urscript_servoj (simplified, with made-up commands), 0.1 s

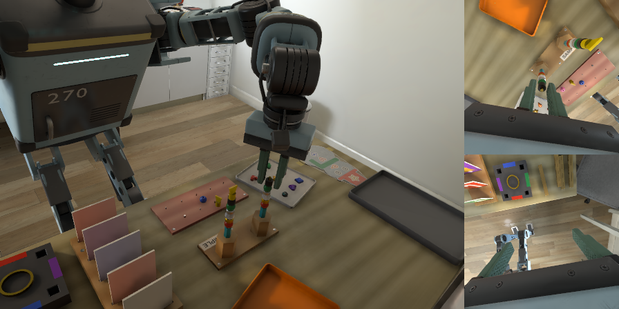R joints 37 117 23 124 128 -95 40, 342 -363 273, 0 0 -100, 0 -100 0, 110. L joints 141 16 -110 63 -68 86 158, 637 126 146, 0 0 -100, -91 -42 0, 21. Torso joints 321. Base. Camera 921 -275 507, -58 60 -55, 67 74 9
right: servoj([0.6453, 2.0463, 0.3950, 2.1687, 2.2260, -1.6515, 0.7048])
right: rq_move(0)
left: servoj([2.4590, 0.2773, -1.9135, 1.0946, -1.1811, 1.4933, 2.7499])
left: rq_move(206)
set_torso([0.321])
set_base([0.000, 0.000, 0.0000])

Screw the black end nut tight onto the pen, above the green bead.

right: servoj([0.6469, 2.0485, 0.3975, 2.1661, 2.2290, -1.6538, 0.7039])
left: servoj([2.4864, 0.2685, -1.9619, 1.0941, -1.1369, 1.4702, 2.9285])
set_torso([0.320])
